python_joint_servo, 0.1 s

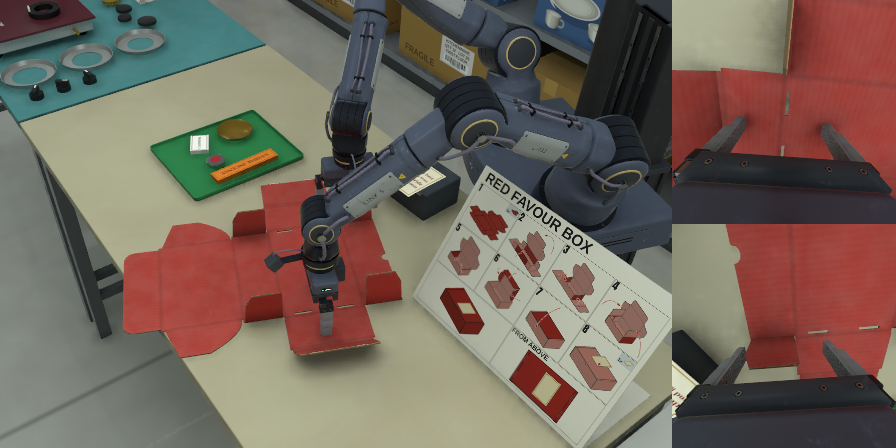R joints 3 56 24 99 -57 50 -26, 463 -75 47, 0 0 -100, 100 -8 0, 110. L joints -7 65 -10 69 -14 48 8, 592 166 15, 0 0 -100, -7 -100 0, 109. Torso joints 590. Base. Camera 834 1058 1052, -22 -71 -67, -96 28 1
right.servo_j([0.049, 0.983, 0.427, 1.722, -0.998, 0.865, -0.461])
right.gripper.move(0.110)
left.servo_j([-0.118, 1.139, -0.181, 1.201, -0.249, 0.835, 0.137])
left.gripper.move(0.109)
torso.move(0.590)
base.move(0.000, 0.000, 0.000)

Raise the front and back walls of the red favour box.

right.servo_j([0.056, 0.972, 0.455, 1.654, -0.952, 0.929, -0.530])
left.servo_j([-0.111, 1.171, -0.184, 1.192, -0.251, 0.816, 0.140])
torso.move(0.588)
